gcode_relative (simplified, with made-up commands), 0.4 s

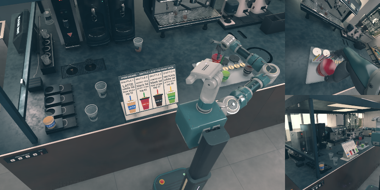R 572 -446 331, 1 1 -100, 87 -49 1, 74, tips 15 4 125, 24 98 127, 6 89 126, -10 43 56, -22 42 50. Base. Camera -509 500 1438, 61 -20 -77, -31 -95 0

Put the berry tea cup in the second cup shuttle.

G91 G1 X1.5 Y1.8 Z0.0 A0.0 B0.0 C0.0 S59.0
M100 (base) 23.2 38.9 6.4
